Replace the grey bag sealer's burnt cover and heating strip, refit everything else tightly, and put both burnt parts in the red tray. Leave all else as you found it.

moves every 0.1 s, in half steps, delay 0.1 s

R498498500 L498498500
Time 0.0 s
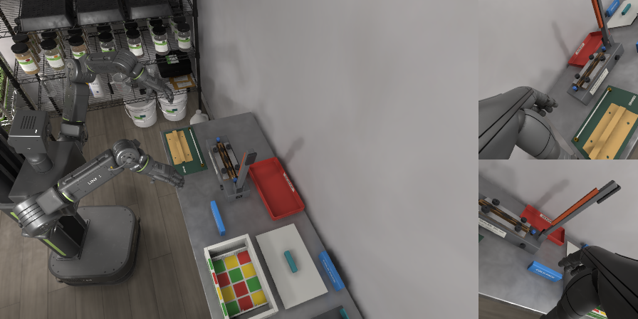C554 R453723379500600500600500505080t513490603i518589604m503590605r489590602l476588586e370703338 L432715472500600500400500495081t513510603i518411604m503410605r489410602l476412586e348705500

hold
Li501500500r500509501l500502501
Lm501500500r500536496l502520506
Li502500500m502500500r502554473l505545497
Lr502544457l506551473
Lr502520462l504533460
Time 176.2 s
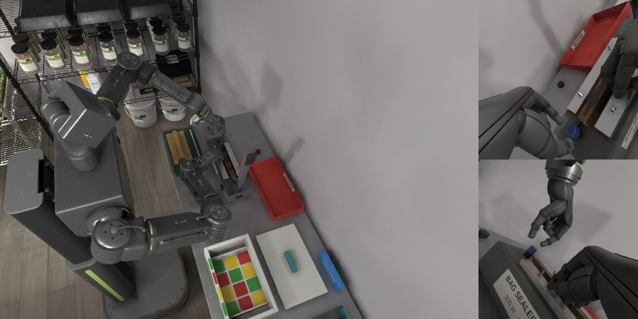C554 R494766442538581545552441562000t511548599i518543606m503545604r489539602l477540592e496723341 L494758466500600500400500501013t513479604i513443605m505463562r492466556l482467550e404690489

Rt500491503i501498500
Rt499491503m500498501
Rt499491502
Ri500499500
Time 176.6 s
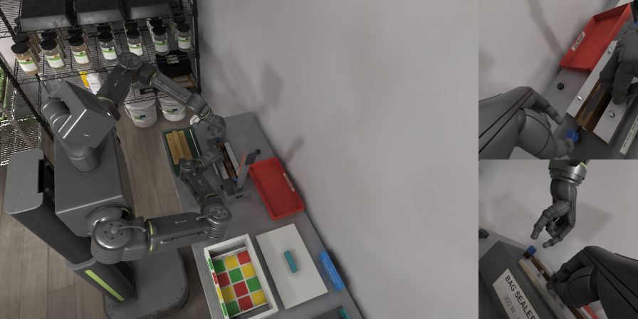C554 R494766442538581545552441562000t512547599i520543606m503544604r489539602l477540592e496723341 L494758465500600500400500500013t513479604i513443605m505463562r492466556l482467550e404690489

Rt498492502
L503502500
Ri501500500
Rt498493502
Ri501501500
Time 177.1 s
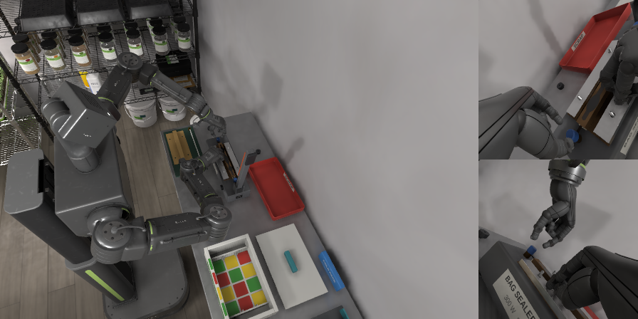C554 R494766442538581545552441562000t512545598i520542606m503544604r489539602l477540592e496723341 L495758465500600500400500500013t513479604i513443605m505463562r492466556l482467550e405690489

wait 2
Rt497494502 L500514500
Rt497494502 L500528500499498502500
L500538500
Ri501502501 L498536499t500498500i500502500
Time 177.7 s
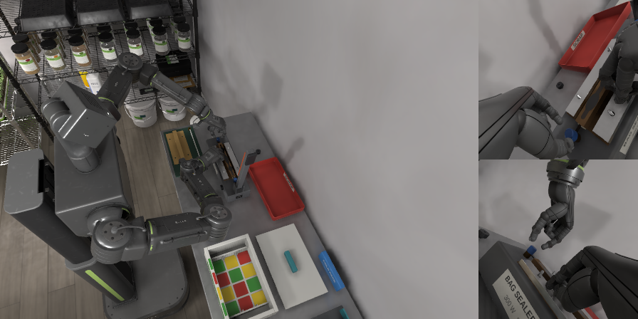C554 R494766442538581545552441562000t512544597i520542605m503544604r489539602l477540592e496723341 L495760465500600500400500500013t513479604i513443605m505463562r492466556l482467550e405690489

Rt497494502 L500524500t500496500i500504500
Li500505500
Lt500497500i500505500
Rt497494502 Lt500497500i501505500
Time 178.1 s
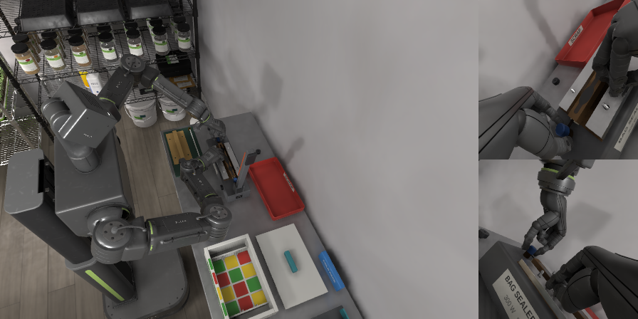C554 R494766442538581545552441562000t512544597i521542606m503544604r489539602l477540592e496723341 L494765465500600500400500499008t513476604i513446605m505463562r492466556l482467550e406692489

Ri501502501 Li500501500
Lt500497501
Rt496494502 Lt500501500i500503499
Lt501486495i503518493m500500499r500500498l500500499
Lt503472486i506531484m500500497l501500498
Lt505464479i509537476r500500497
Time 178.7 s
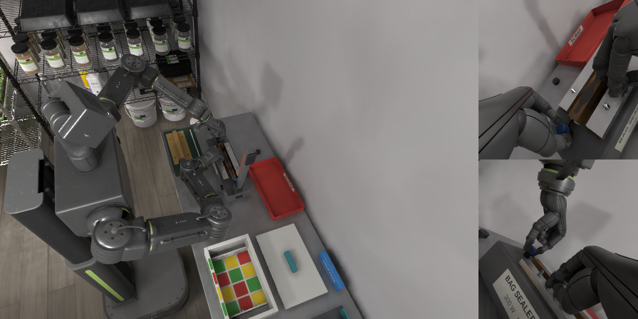C554 R494766442538581545552441562000t512543597i522544606m503544604r489539602l477540592e496723341 L494765465500600500400500499003t513472604i513450605m505463562r492466555l482467550e406692489

L498496499m500500497l501500498
Ri499500500 L498492499t505466480i508536476m500500497r500500498l501500498
Ri499499499 L501486498r500500498
Rt500503500i498497499m501497500 L501482498m500500497r500500498l500500498
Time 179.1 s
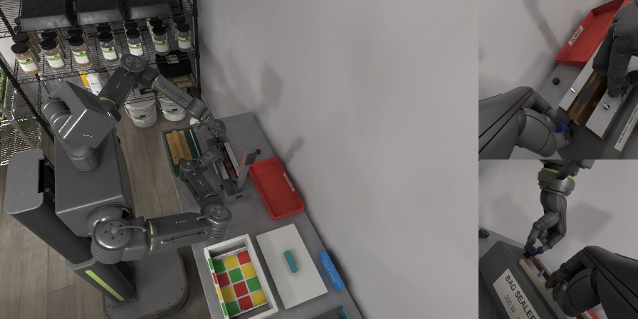C554 R494766442538581545552441562000t510539599i521544606m503545604r489539602l477540592e496723341 L494765465500600500400500499001t513470603i513450605m505463558r492466552l483467547e406692489

Rt500503501 L501476498
Rt501503501i498496499 L500474497m500500498r500500498l500500498e494484500
Rt501502501 L500484500m500500498r500500498
Rt501502501i498495499
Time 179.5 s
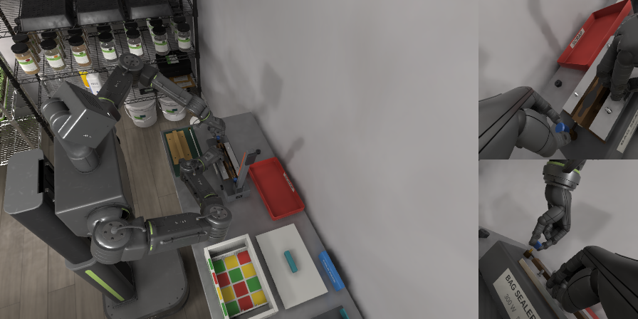C554 R494766441538581544552441562000t510541600i520544606m504546605r489539602l477540592e496723341 L494761465500600500400500499001t513470603i513450605m505463555r492466550l482467545e405691489

Lm500500498r500499498l500499499
Rt501501501i498495498 L501500498
Rt502501501
L501500498
L500498503t505470483i507534479m500499499r500499499l500499499
L494488516500496500500t504475488i506529484
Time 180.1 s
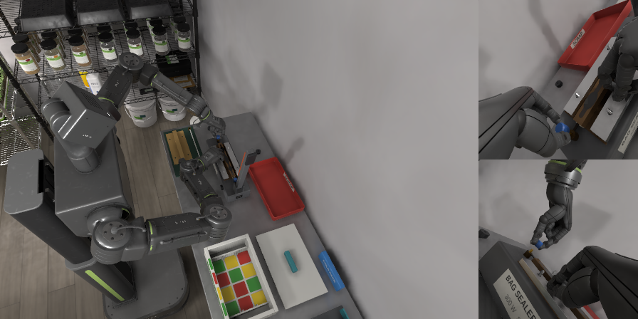C554 R494766442538581545552442562000t511543601i519543606m504546605r489539603l477540592e496723341 L494761465500600500400500499001t513470603i513450605m505463553r492466548l482466544e405690489

L485482537500492500500t503479490i505526487
L471492565500488500500t503481492i504523489r499499499
L463514584500484500500t503483493i504521491
L464546582500482500500t502484494i503519492
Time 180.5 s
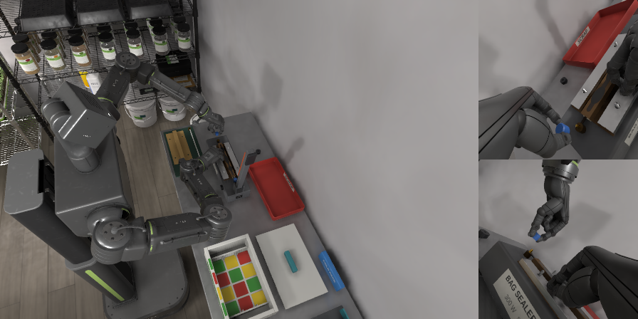C554 R494766442538581545552441562000t511543601i519543606m504547605r489539603l477540592e496723341 L492759470500600500400500496003t513472603i513451605m506462552r492465547l482465543e401690490

L471574565502482501500t502485495i503518493
L483592538502484501500t501486495i502517493e511522499
L491598516502488501500t503486496e528522498
L499586504
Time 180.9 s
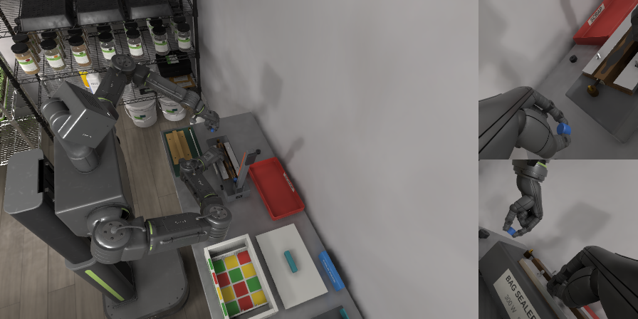C554 R494766442538581545552441562000t511543601i519543606m504547606r489539603l477540592e496723341 L487769482499600500401499486003t512472604i519452605m505462552r491464547l482465543e397694490

L500568500t506486495i498515493
L501542498
Lt504489496i499512495
L501506498501498498500t499496499i502504499
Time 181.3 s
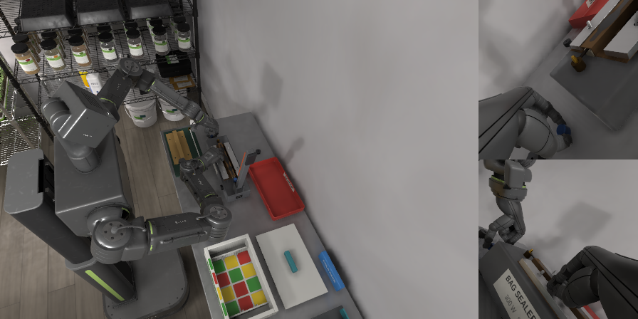C554 R494766442538581545552441562000t511543601i519543606m504547606r489539603l477540592e496723341 L486781483499600500402499483004t514474604i514452605m506462552r491464547l482465543e402697490

Lt496500500i504500500
L500500500500498500500t496501500i503499500
Lt498501500i502498500
Lt499502500i501498500
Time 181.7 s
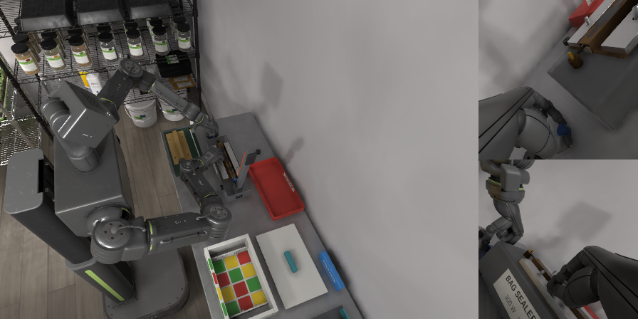C554 R494766442538581545552441562000t511543601i519543606m504547606r489539603l477540592e496723341 L486782483500600500402500482007t512475604i517450605m506462552r491464547l482465543e402698490

Lt500505500i500493500m500500502r500501501l500500501
Lt501504500i498493500m500501505l500501503
Lt501502500i497495500m500502506r500501505
L501482498i497498500m500501506r500501504l501501504
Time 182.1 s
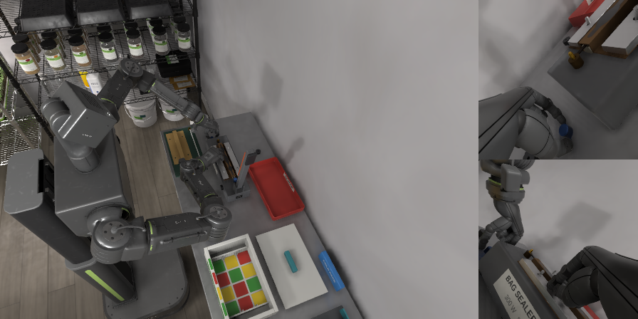C554 R494766442538581545552441562000t511543601i519543606m504547606r489539603l477540592e496723341 L486782483500600500402500482013t512479604i517445605m505462554r491465548l481465544e402698490

L501450498i497499500m500500505l500500503
L504412495r500502503
L508384491m500500502r500501503l500500501
L523384473t500497500i499502500r500500503l501501502
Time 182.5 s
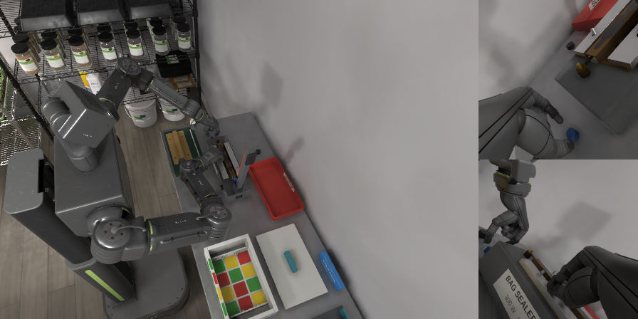C554 R494766442538581545552441562000t511543601i519543606m504547606r489539603l477540592e496723341 L487775483500600500402500482014t512479604i513442605m506463561r491466552l481466548e399695490

L547404445t501492499i501506499m500500499r500499501l501501501e529464496
Rt503501501i498495498 L570432418t500498500i500502500m500500501r500499501l501501501
L586456402t500502500i500499500
L591468393
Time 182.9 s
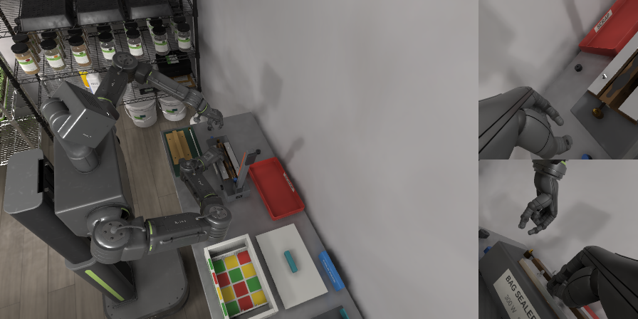C554 R494766442538581545552441562000t511543601i519544606m504547606r489540603l477540592e496723341 L493758476500600500402500482007t513475604i514446605m506463561r491466555l482467549e402690490

Ri499495498 L592474392
L587476391e610482463
L581478385e610482454
L562482377e598486452
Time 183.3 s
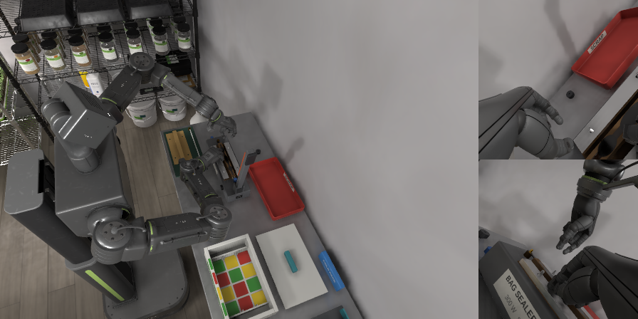C554 R494766442538581545552441562000t510544602i518544606m504547606r489540603l477540592e496723341 L508753458499600500402499482012t513478604i513443605m506464563r491466555l482467550e420686485

L539488368e585488452
L517494362
L501498359
L496504363
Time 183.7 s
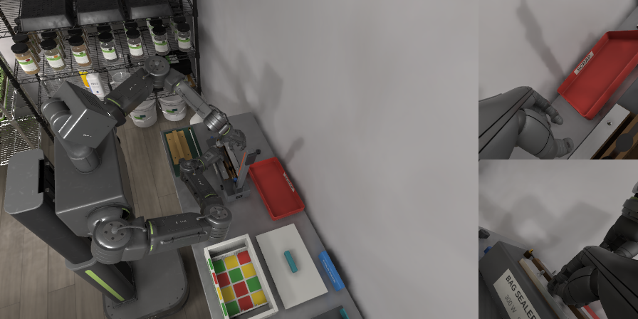C554 R494766442538581545552441562000t510544602i518544606m504548606r489540603l477540592e496723341 L516751437499600500402499482012t513478604i513443605m506464563r491466555l482467550e436684477

L492514370e569508443
L494528393e558514450
L495544428e542524462
L497544463e524526478
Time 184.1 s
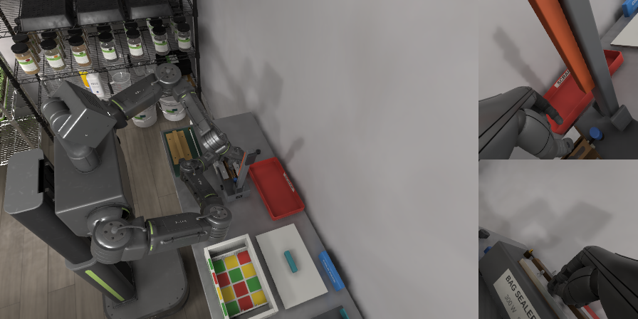C554 R494766442538581545552441562000t510544602i518544606m504548606r489540603l477540592e496722341 L515752415499600500402499482012t513478604i513443605m506464563r491466555l482467550e447685468

L499530486e509518492
L500512497498502499500e503506497
hold
hold
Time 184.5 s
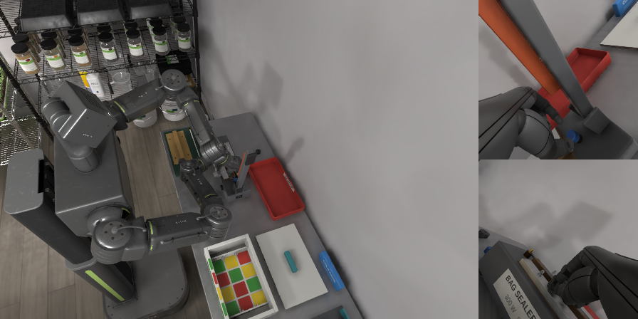C554 R494766442538581545552441562000t510544602i518544606m504548606r489540603l477540592e496722341 L515758410500600500402500482012t513478604i513443605m506464563r491466555l482467550e451688465

hold
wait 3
L500502503
hold
hold
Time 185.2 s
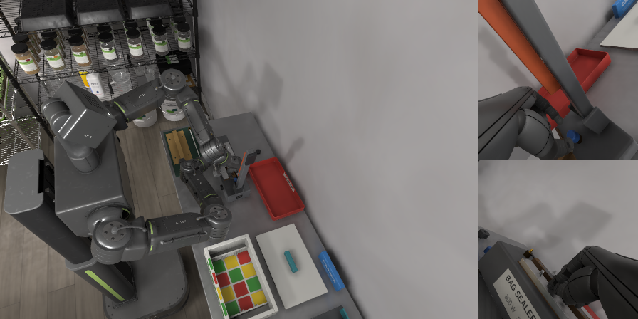C554 R494766442538581545552441562000t510544602i518544606m504548606r489540603l477540592e496723341 L515758410500600500402500483012t513478604i513443605m506464563r491466555l482467550e450688465

hold
L500516500
L500530500
L498540499
L498536499t500498500i499502500
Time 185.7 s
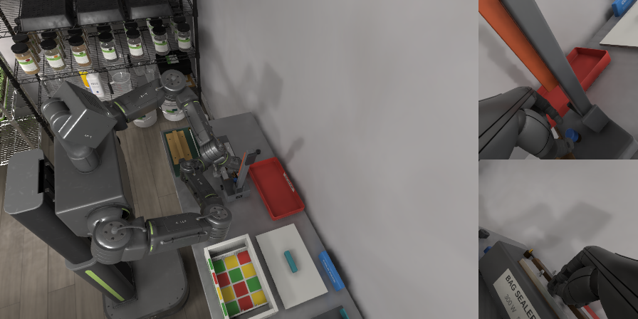C554 R494766442538581545552441562000t510544602i518544606m504548606r489540603l477540592e496723341 L515760410500600500402500482012t513478604i513443605m506464563r491466555l482467550e451690465

L499524502t500495500i500504500
hold
L502504501t500496500i500504500
Lt500497500i500504500
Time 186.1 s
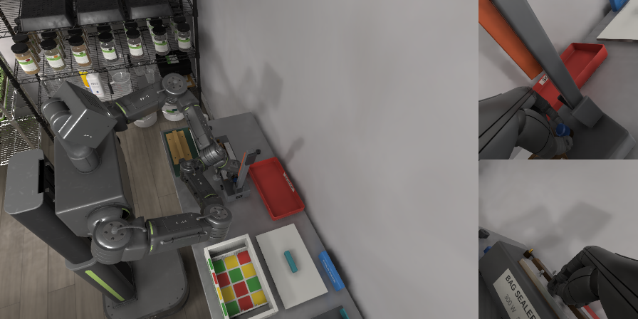C554 R494766442538581545552441562000t510544602i518544606m504548606r489540603l477540592e496723341 L514765410500600500402500483007t513475604i513446605m506464563r491466555l482467550e451693464

Lt500498500i500504500
L500500500502500501500t501494498i501507498m500500499
Lt503479492i504520491m500500498r500500498l500499499
Lt505466482i507532481m500500497l500500498
Lt506464479i508534478m500500497r500500498l501500498
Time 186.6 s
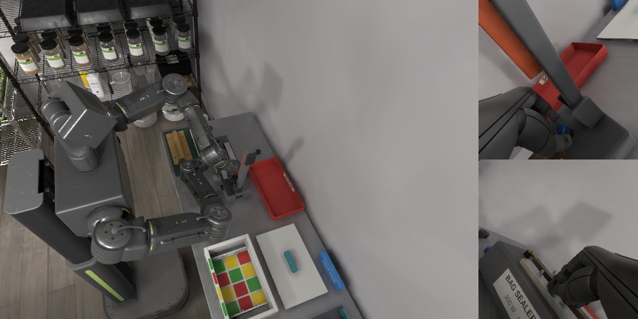C554 R494766442538581545552441562000t510544602i518544606m504548606r489540603l477540592e496723341 L514765410499600500402500483003t512472604i513450605m506463562r491466555l482467550e451693464

Lt506464479i508534478m500500497r500500498l501500498
Lm500500497r500500498l501500498
L500496500r500500498l500500498
L502492501m500500497r500500498l500500498
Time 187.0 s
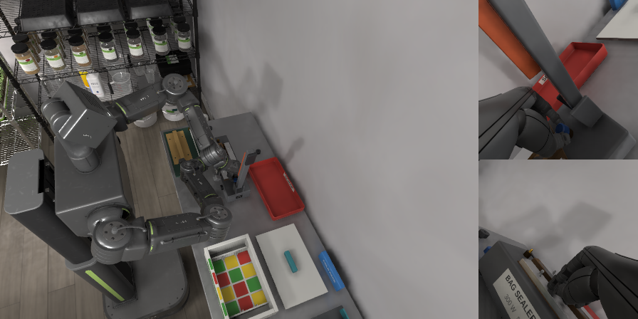C554 R494766441538581545552441562000t510544602i518544606m504548606r489540603l477540592e496723341 L514765410499600500402500483002t512471604i513450605m506463558r492466552l483467547e451693464

L502486501
L500482503t507465479m500500497r500500498l500499498
L499476502
L499478502
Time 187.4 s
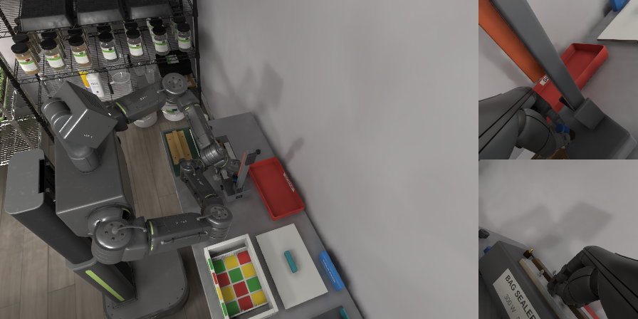C554 R494766441538581545552441562000t510544602i518544606m504548606r489540603l477540592e496723341 L515763410500600500402500483001t512471603i513450605m506463555r492466550l482466544e451692464

L500488500m500499498r500499498l500499499
hold
hold
hold
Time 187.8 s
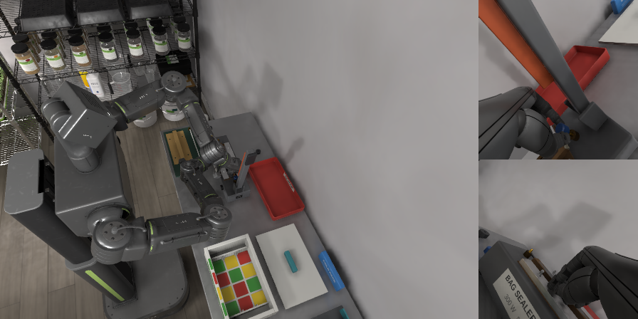C554 R494766441538581545552441562000t510544602i518544606m504548606r489540603l477540592e496723341 L514761410499600500402499483002t512471603i513450605m506462552r492466548l482465543e451691465

L500468500500502500500t506468482i507532480r500499499e497472500
L502436504500506500500t506473487i506527486
L509414523500514500500t505477490i505524489
L518420550500522500500t504479492i504521491r500499500
L531460581500528500500t501482493i504519492
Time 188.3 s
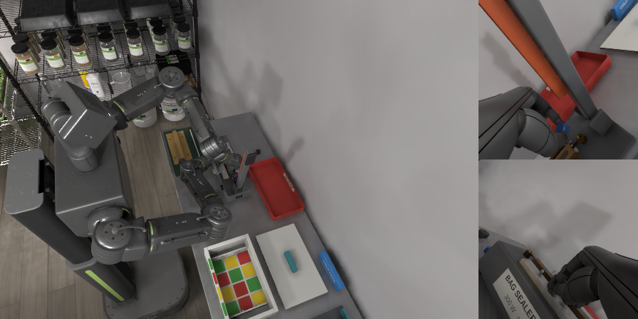C554 R494766441538581545552441562000t510544601i518544606m504548606r489540603l477540592e496723341 L515753411500600500401500486002t515471604i513450605m506462552r492465547l482465543e449685466

R501512498i499495498m500494498 L540502605500530500500t499484494i503518492
R495486488t503496501i500498499m500495498r500500499l500502500 L545538617500530500500t499485494i503517493
R488456471497500503500t502491502i500501499m500498499r501504499l500505500e520470480 L547550621500530500500t498485495e474528525
R481426445492496506500t502488503i500503499m500500499r500506500l500508500e534446460 L547552621500530500500t499486495i503516494e483530517
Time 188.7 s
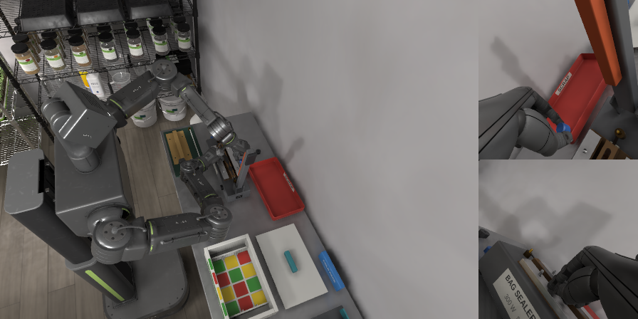C554 R494766441538581544552442563000t510543602i518544606m503547606r489540603l477540592e496722341 L521750426499600500400499502003t515471604i513450605m506462552r492464547l482465543e442684473

R476408417485492511500i500505500r500508500e543424440 L544550616500530497500i503515494e494538508
R476414393475486518500t502493502r500505500l500505500e547412414 L537562605500530497500
R480428378467482524500l500503500e541406399 L533578591503530497500
R491444369462480526500e532402385 L524598562501528498500t500486495
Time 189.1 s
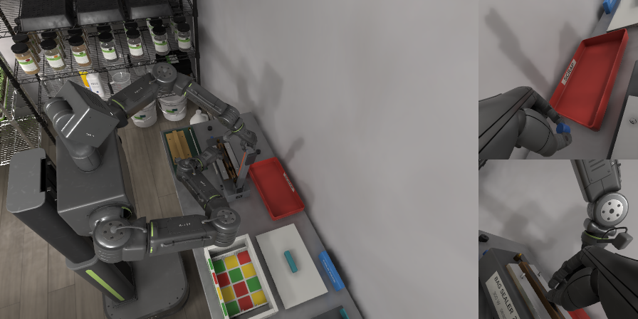C554 R491754430531586540553449568002t512532604i518547605m503547605r489547602l477548592e503712332 L529759446499600499402499520003t514472604i514450605m506462552r492464547l482465543e439690475

R500456364462480526500e521408371 L513610534501522498500
R514466360472478518500e505420352 L502602510501514498500
R524472358482476511500e485438335 L498582499i501514494
R534478358490474505500e467448323 L497548495
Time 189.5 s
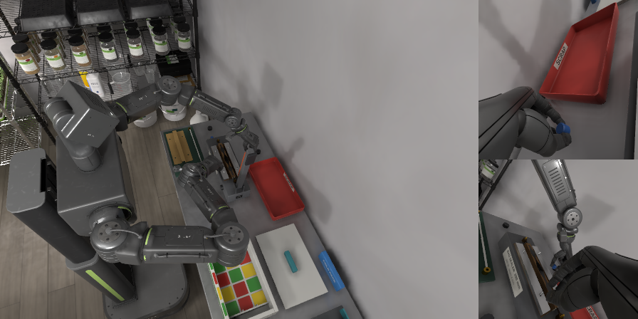C554 R490746408515596524549472582004t512531605i518548606m503547605r489548602l477550592e507697311 L532776455499600499406500533003t513472604i514450605m506462552r492464547l482465543e442704472

R541484359493474505500t500498500i500502500m500502500r500502500l500502500e447458324 L497522495t501490497i501511496
R545486360495476503500t500492500i500507500m500508500r500508500l500507500e429460333 Lt500497499i501504499
R547488361495476503500t500487500i500513500m500513500r500509500l500512500e416458345 Lt500501500i501500500
R545486363495476503500t500483500i500516500m500515500r500512500l500513500 L497500497t500501500i501499500
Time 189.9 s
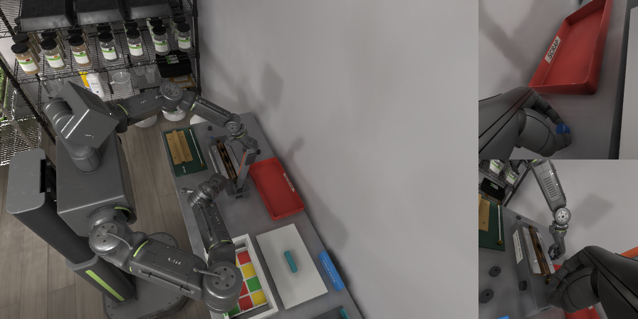C554 R497743384509597521538477590008t512529605i518550606m503550605r489550602l477552592e500690282 L532782455500600500406500534004t513472604i513449605m506462552r492464547l482465543e443708471

R543486363496478502500t500482500i500518500m500517500r500514501l500518500 Lt500501500i500498500
R538484362503484500500t500482500i500518500m500518500r500518501l500516499e387514380 Lt500502500i500497500
R531486361508492499500t500482500i500518500m500519500r500520500l501515497 L498496499t500504500i500494500m500500502r500501501l500500501
R524486358514502496500t501482499i500516499m500519500r500519499l501512496 L498472499t500505500i499494500m500501505r500502503l500501503
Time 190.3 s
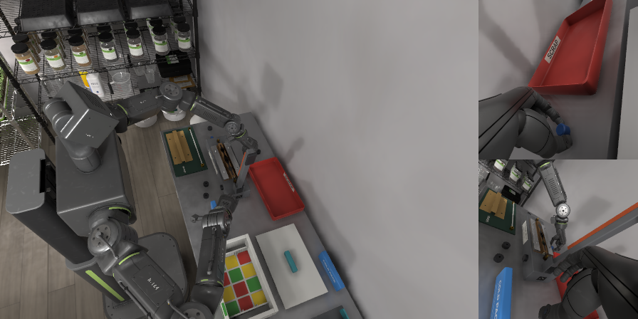C554 R504742361506598520526479594050t512508605i518571606m503570605r489568603l476573592e483686259 L532782454500600500406500534007t513475604i514448605m506462552r492464547l482465543e443708471

R517488357518508494500t501487498i500512498r500516499l500511495 L498448499i499494500r500502505l500501502
R512488356519512493500 L497448500t500502500i499498500m500500505l501501504
R508488355522514493500 Li500500501m499500505
R510488359519514493500e354574471 Li500501500r500500502l500501503
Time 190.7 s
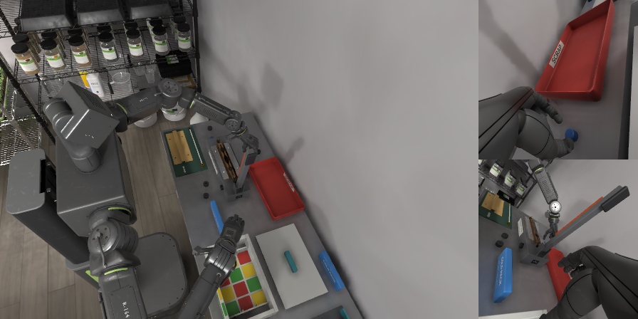C554 R508740338509595529528470591080t513490604i518589604m503589605r489589602l477586587e457697243 L532776454500600500406500534014t513479604i513441605m506463558r492466552l482466546e442705472

R509490369519512493500 Ll500501502
R507492390515510494500 Lm500500502r500500502
R504494415514508496500 Ll500500501
R500496448 Lr500500502
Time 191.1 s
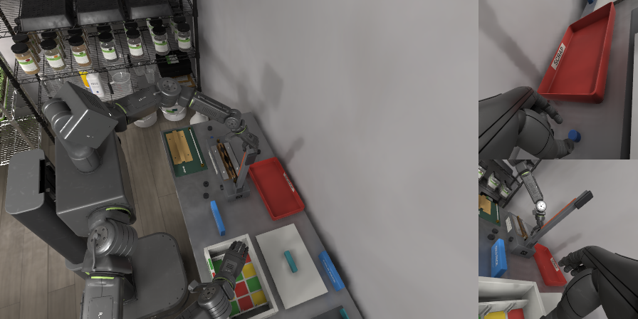C554 R510738316516591539533458585080t513489603i518589604m503589605r489590602l476588586e435709239 L532775454500600500406500534014t513479604i513442605m505463561r492466554l482468549e442704472

hold
R498498493
hold
hold
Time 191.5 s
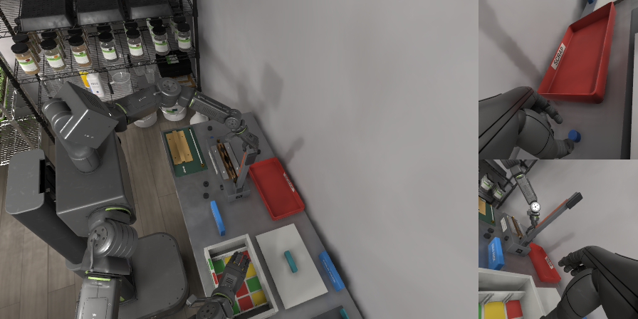C554 R510737309517589542535455582080t513489603i518589604m503589605r489590602l476588586e430712240 L532775454500600500406500534014t513479604i513442605m505463562r492466555l482467550e442704472

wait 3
R496498502 L494498500
R495498503 L493496499
hold
L496498499
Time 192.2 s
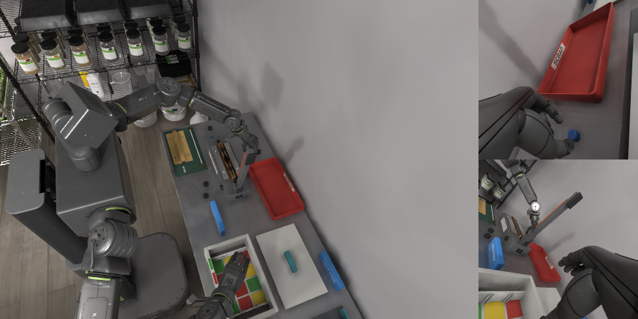C554 R510737309517589541535455582080t513489603i518589604m503589605r489590602l476588586e430712240 L532775454500600500406500534014t513479604i513442605m505463562r492466556l482467550e442704472

hold
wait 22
Lt500502501i500497501m500500502
Lt500510502i500488502m499499514
Lt500521501i504477501m499483533
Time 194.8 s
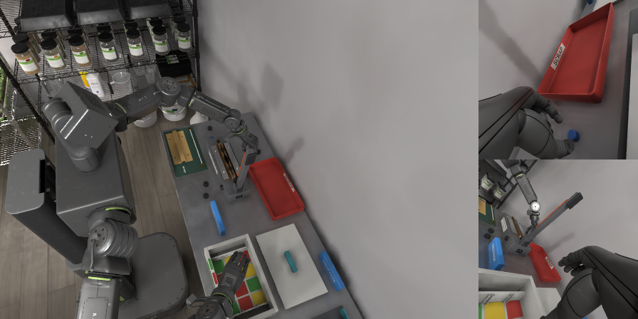C554 R510737310517589542535455582080t513489603i518589604m503589605r489590602l476588586e430712240 L532775454500600500406500534017t512481605i513440606m505464564r492466556l482467550e441704473

Lt500526499i506475499m499463539
Lt500521497m501454527
Li504491498m501462510
Lm501479501
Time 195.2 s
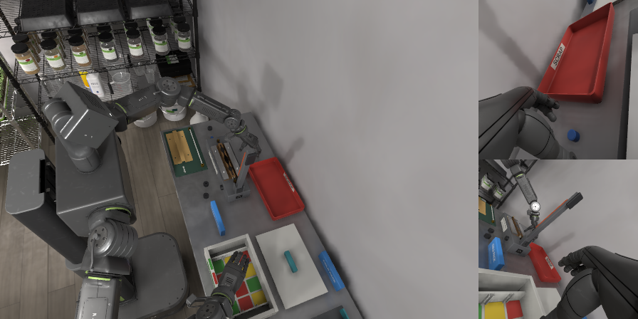C554 R510737310517589542535455582080t513489603i518589604m503589605r489590602l476588586e430712240 L532775454500600500406500534076t512507604i519414605m504424606r492466556l482467550e441704473

hold
hold
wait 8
L497482500t500492501i500503501m500503499
L497464500t500487501i500509501m500509499
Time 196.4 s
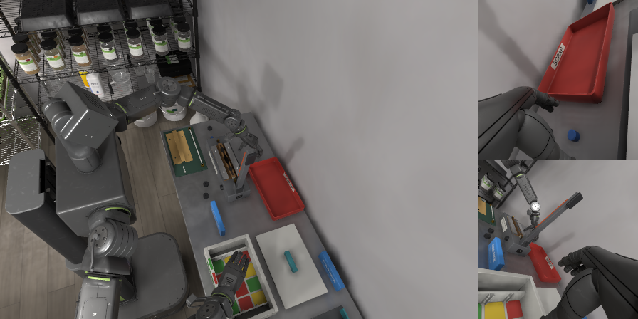C554 R510737310517589542535455582080t513489603i518589604m503589605r489590602l476588586e430712240 L532775454500600500406500534081t512510603i520411604m505411606r492466556l482467550e441704473

L499448502500494500500t500485501i500512501m500511500
L497444500500486500500t500487500i500511500m500513500
L494446498500480500500t500487500i500510499m500513500e496452507
L488450495500476500500t500486500i500511500m500512500
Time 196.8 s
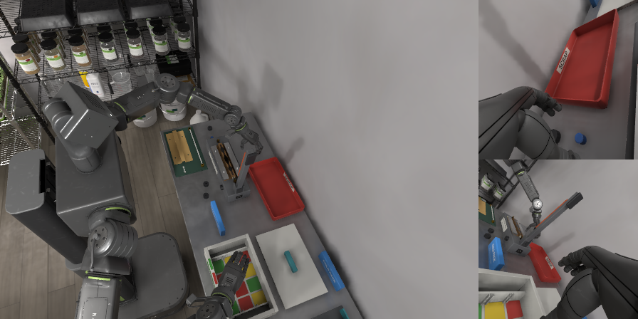C554 R510737310517589542535455582080t513489603i518589604m503589605r489590602l476588586e430712239 L532768454500600500405500531059t512495605i520423606m505422605r492466556l482467550e440700474

L476462488500474500500t500485500i500512500m500512500
L466474482500472500500i500512500m500512500
L457486477500472500500t500497500i500512500m500511500
L454492474500472500500t500498500i500505500m500505500
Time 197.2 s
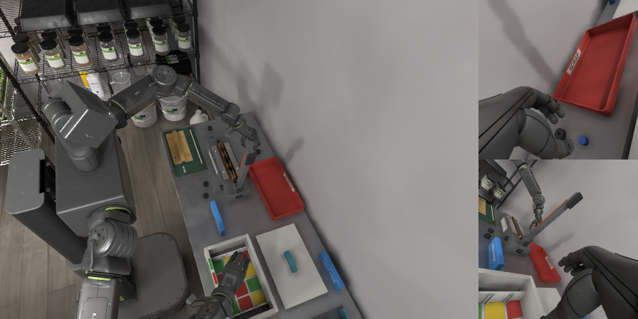C554 R510737309517589542535455582080t513489603i518589604m503589605r489590602l476588586e430711240 L529761453500600501401500517028t512478605i520437605m505438605r492466556l482467550e438691476

L452496473499474502500t500501500i500501500m501500500e480482512
L452496473497474500500t501494499i500502499m500502499r500500499e484490510
L454498471497474500500t500499500i500502500m500502500r499500500e485490508
L452496473500472500500t500497499e484498510
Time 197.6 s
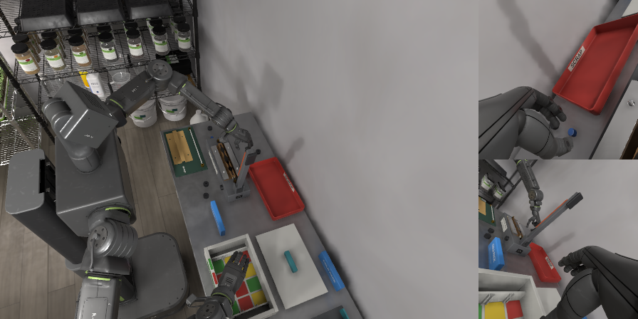C554 R510737310517589542535455582080t513489603i518589604m503589605r489590602l476588586e430712240 L521760448500600500400500501021t513477604i520443605m505443605r492466555l482467550e435688478

L452498473500472500500t501493498i499505499m500504499r500500498l500500498e489502507
L452496473500472500500t500501500i500501500m500501500r501500500l501500500
L454496474500472500500r500500501
L454496474500472500500
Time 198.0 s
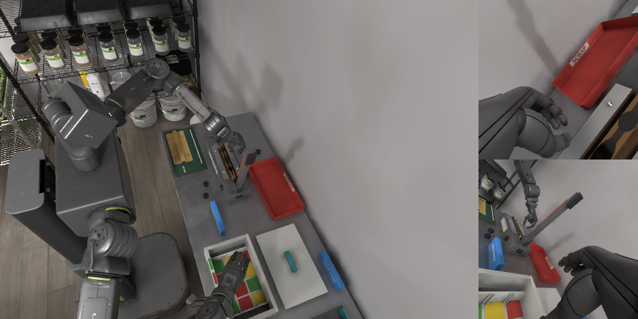C554 R510737310517589542535455582080t513489603i518589604m503589605r489590602l476588586e430712240 L514760443500600500401500485012t513471603i520447605m505447604r492466554l482467549e432688480

L454496474500474500500l500500501
L455498475500476500500
L469498481500484500500
hold
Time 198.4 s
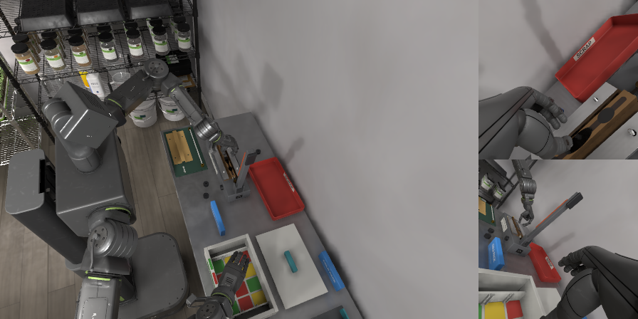C554 R510737309517589542535455582080t513489603i518589604m503589605r489590602l476588586e430712239 L506759439500600500405500470017t513476604i520446605m505446605r491467556l482467550e431689480

hold
hold
hold
hold
hold
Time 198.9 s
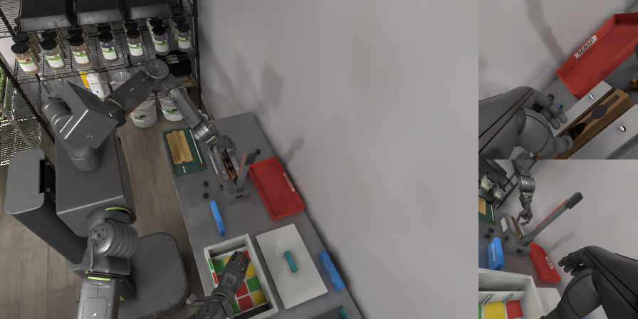C554 R510737309517589542535455582080t513489603i518589604m503589605r489590602l476588586e430712239 L504759438500600500406500466017t513476604i520446605m505446605r491466556l482467550e431689480

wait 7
L496512502
L496524502
L496530502
L499526502e510506495
